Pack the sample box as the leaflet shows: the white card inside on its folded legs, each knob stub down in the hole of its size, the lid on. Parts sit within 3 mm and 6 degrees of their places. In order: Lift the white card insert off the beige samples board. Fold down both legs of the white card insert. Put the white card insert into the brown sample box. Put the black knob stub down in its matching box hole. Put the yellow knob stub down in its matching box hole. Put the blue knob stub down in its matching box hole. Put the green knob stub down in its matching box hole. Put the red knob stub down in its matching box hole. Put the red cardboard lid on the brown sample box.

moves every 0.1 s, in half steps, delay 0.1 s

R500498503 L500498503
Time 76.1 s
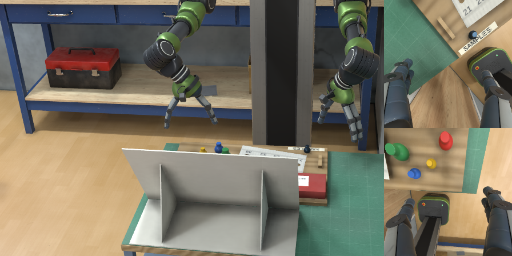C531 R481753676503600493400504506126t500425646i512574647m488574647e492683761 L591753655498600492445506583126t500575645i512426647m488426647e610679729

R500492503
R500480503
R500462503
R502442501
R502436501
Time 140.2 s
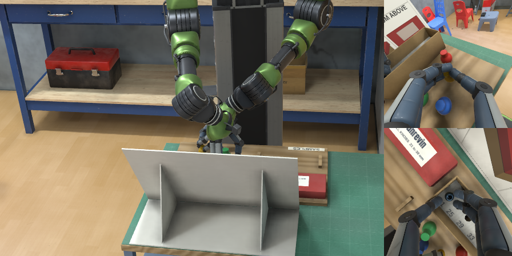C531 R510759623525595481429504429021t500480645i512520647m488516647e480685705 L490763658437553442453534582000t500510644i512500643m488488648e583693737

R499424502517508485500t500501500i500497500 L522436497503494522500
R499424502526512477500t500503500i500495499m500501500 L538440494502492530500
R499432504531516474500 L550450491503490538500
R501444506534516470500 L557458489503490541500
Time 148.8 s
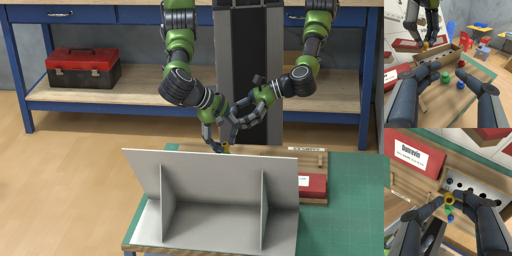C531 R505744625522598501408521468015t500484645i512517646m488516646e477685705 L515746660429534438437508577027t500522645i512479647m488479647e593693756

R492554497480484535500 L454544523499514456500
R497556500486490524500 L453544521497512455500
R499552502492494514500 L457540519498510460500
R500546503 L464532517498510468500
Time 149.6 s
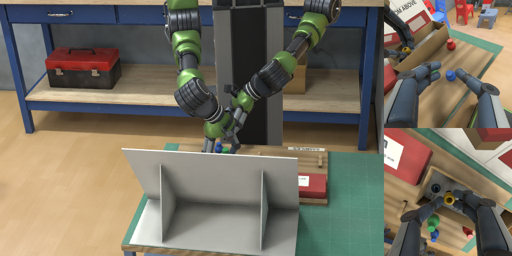C531 R503758624503600491409499458015t500484645i512517646m488516646e481686706 L504758664440557444453530583027t500522645i512479647m488479647e593693749

hold
R500502503 L498506499
R502506501501500498500 L495514496
R502510501 L492524494
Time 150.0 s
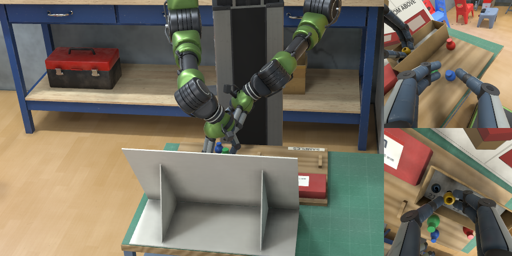C531 R504759624503600491409499458015t500484645i512517646m488516646e481686706 L504758664440557444453531583027t500522645i512479647m488479647e592694749

R502510501 L491528493498502499500
R500510503 L491528493
R500508503 L492524494
R500506503 L494516498
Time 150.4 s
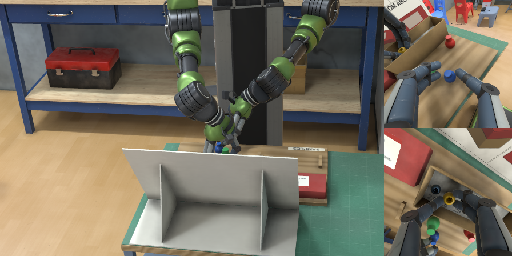C531 R504761624504600492409500458015t500484645i512517646m488516646e481685705 L502763663440557445454531583027t500522645i512479647m488479647e590694746

hold
hold
L502500501
hold
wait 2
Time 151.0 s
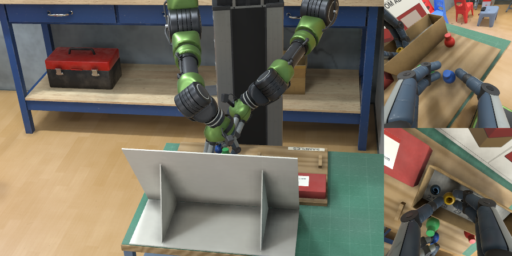C531 R504762624504600492409500458015t500484645i512517646m488516646e481685705 L502765662440557445454531583027t500522645i512479647m488479647e589694744

Rt500505498i500495498m500495498 Lt500496500i500505500m500505500
Rt500502500i500498500m500498500 Lt500489500i500511500m500511500
Rt500499500i500501500m500501500 Lt500497499i500503499m500503499
Rt500498500i500502500m500502500 Lt500498500i500503499m500503499
Rt500498500i500503500m500503500 Lt500499500i500501500m500502500
Rt500498500 Lt500494499i500506499m500506499
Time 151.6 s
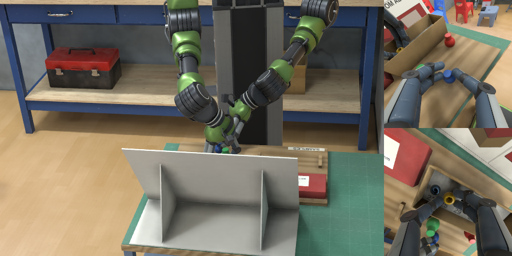C531 R504762624504600492409500458018t500482645i512518647m488517647e481685705 L502765662440557445454531583015t500517645i512485646m488485646e589694744

Lt500498500i500502500m500502500
Rt500498500i500499500
Ri500499500 Lt500496498i500502499m500504498
Lt500491496i500506498m500508497
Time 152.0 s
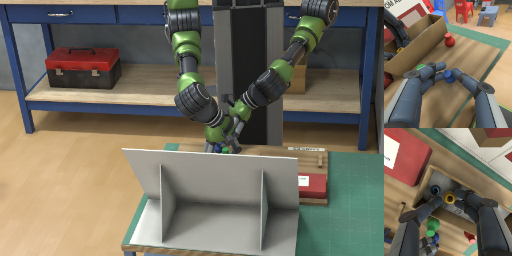C531 R504762624504600492409500458022t500481645i512520647m488519647e481685705 L502765662440557445454531583011t500515645i512488646m488486647e589694744

R502496501t500499500 Lt500488495i500508497m500510496
R500486503 L500494503t500490496
R500470503 L500490503m500511496
R500452503494498498500 L500480503500500503500m500512496
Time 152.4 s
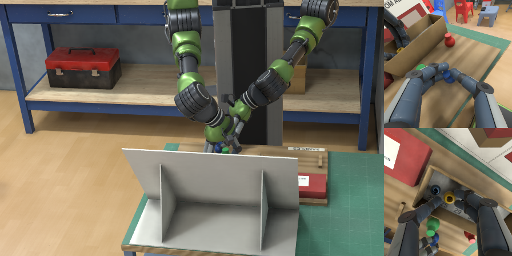C531 R504761624504600492409500458023t500479645i512520647m488519647e481685705 L502764662440557445454531583004t500511644i512494644m488486646e589694744

R500436503488494496500 L500470503
R499432504478486493500 L502460501499498504500i500501500
R498434506467480490500m500501500 L503456500499498507500
R498444509461478487500 L507452498499498512500
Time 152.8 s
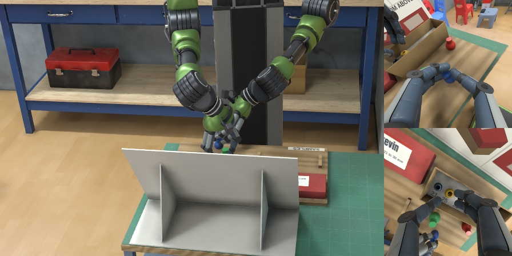C531 R504752624506599486410499456023t500479645i512519647m488519647e480687710 L502760663439557445453531583003t500511644i512496643m488486647e590694746

R499452512460476486500 L511452496498498516500
R499462514460476486500 L519456495497498520500
R499470514458476485500 L523460493497498526500t500492497m500513495
R499478517457476487500 L526462490496498528500
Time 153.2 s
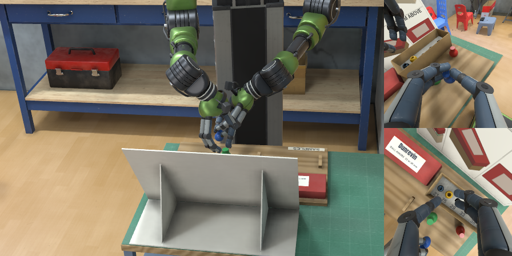C531 R504744625516593466417494445024t500479645i512519647m488520647e479691720 L503753662436552444450527582003t500511644i512496643m488486647e592694749

R499484517457476487500 L529468489496496528500
R500488520457474487500 L529470489496496528500
R498488519457474487500 L529472489498496529500
R498488519458476485500 L527472488498496529500
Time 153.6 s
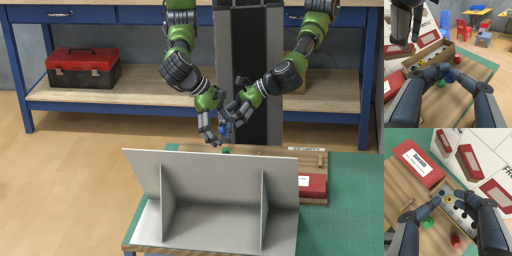C531 R504741627529581449425486436024t500479645i512519647m488520647e478693731 L508747660429540442445520581003t500511644i512496643m488486647e593693752

R498490519458476485500 L527472488498496529500
R498490519458476485500 L529472489496496528500
R498490519457476487500 L529472489496496528500
R500490520459476488500 L529472489496498528500
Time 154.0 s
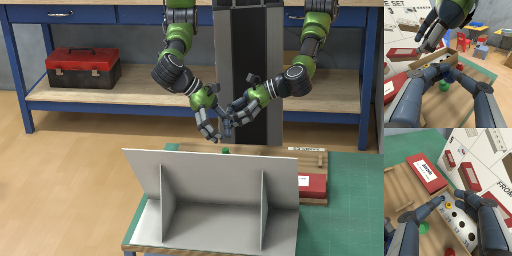C531 R504738629543564436432476430024t500479645i512519647m488520647e477694738 L512742658425528440441512580003t500511644i512496643m488486647e592693753

R499490517457476487500 L529472489498498529500
R499490517457474487500 L529472489498496529500t500493498m500514495
R498490516457474487500 L527472488497496526500
R498488516457476487500 L526472490497496526500
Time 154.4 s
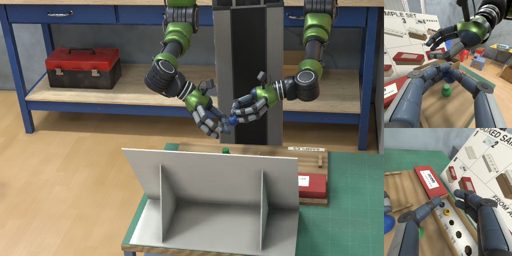C531 R504737632556544430440464429024t500479645i512519647m488520647e478694742 L517738656422515439438503579003t500511644i512496643m488486647e591693752

R499488517458476485500 L524472489496496528500
R502490517458476485500 L523472490498496529500
R502490517458474485500 L523472490498496529500
R503488515457476487500 L521474489498498529500
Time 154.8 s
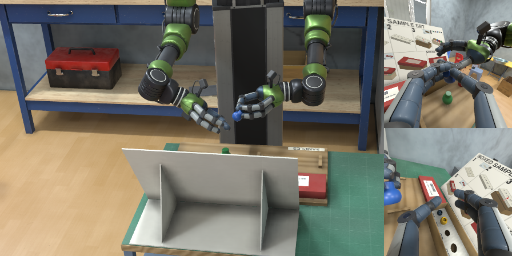C531 R504734634569522431447451431024t500479645i512519647m488520647e477694742 L521733653423502437437495577003t500512644i512496643m488487647e590693751

R505488517457476487500 L520476488496498528500
R508488516459476488500 L518476486496496528500
R509486515460474486500 L516476490496496528500
R510486516460474486500 L513476490498496529500
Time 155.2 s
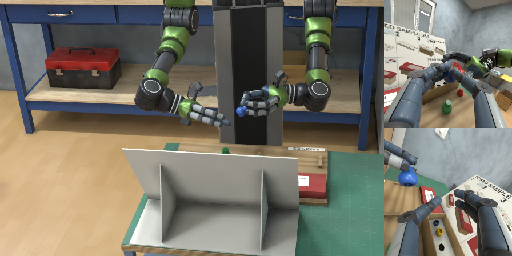C531 R505732637579501439452439437024t500479645i512519647m488520647e476694738 L524728651424489436437486577003t500512644i512496643m488487647e589694747

R510486516458476485500 L511476489498496529500
R513486516457476487500 L510476487498496529500
R516486515457476487500 L510476487497498526500
R518486516457474487500 L510476487496498528500
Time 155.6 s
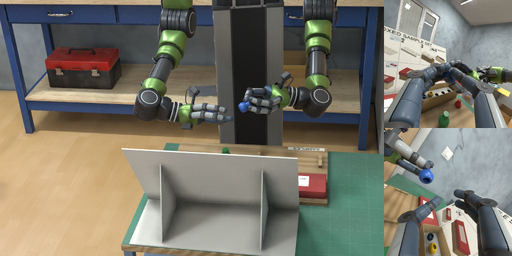C531 R507730639586481453455429446024t500479645i512519647m488520647e474693732 L526724649428477434439477575003t500512644i512496643m488487647e589694744

R519486515457474487500 L510476487496498528500
R519484515458474485500 L507478488498496529500
R519484515460476486500 L507478488499496527500
R519484515463478489500 L505482491498496522500
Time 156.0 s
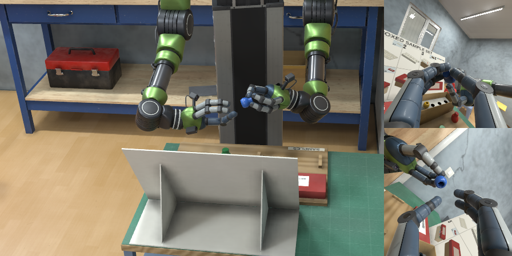C531 R510727642589465472456421458024t500479645i512519647m488520647e472691723 L528720647434465434442468575003t500512644i512496643m488487647e588694738

R517486514467482490500 L503486492499498517500t500491497i500501500m500514494
R511490509479488494500
hold
R503498502496498499500 L502498501499500502500
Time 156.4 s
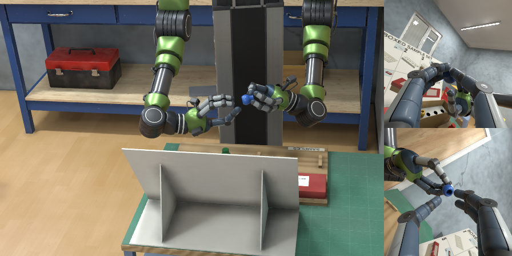C531 R513725644589456489455417469024t500479645i512519647m488520647e472689716 L528718645439458433444462574003t500512645i512497643m488487647e587693735

L500498503
hold
R500498503
R503496502t500496500i500505500m500504500
R512492501500502503500
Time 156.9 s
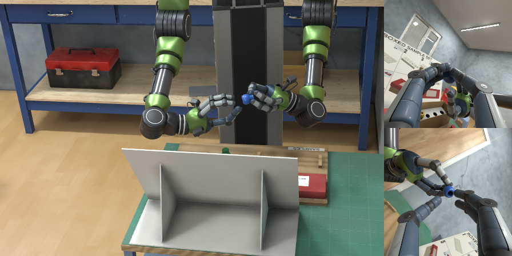C531 R513725644589455491455416470024t500479645i512519647m488520647e472689715 L528718645439457433445462574003t500512645i512497643m488487647e587693734

R522488502499504507500i500504500
R532482502500506510500
R534480502500506510500
R532480502499506507500
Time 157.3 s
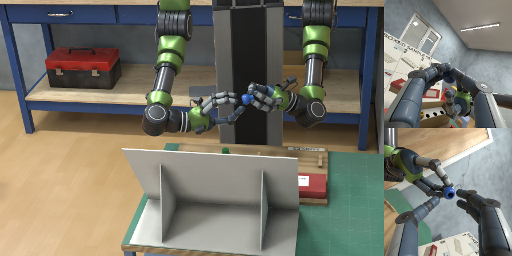C531 R516723644590459489457415471032t500475646i512524647m488524647e474691721 L528718645439457433445462574003t500512645i512497643m488487647e587693734

R522486502501504506500
R512492501
R506496502
hold
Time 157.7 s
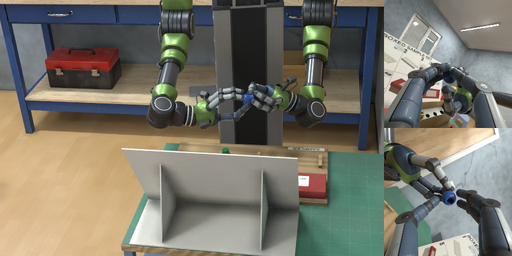C531 R520721644591461487459413471032t500475646i512524647m488524647e475691724 L528718645439457433445462574003t500512645i512497643m488487647e587693734

hold
hold
Rt500505500i500495500m500495500
hold
Rt500505500i500495500m500495500
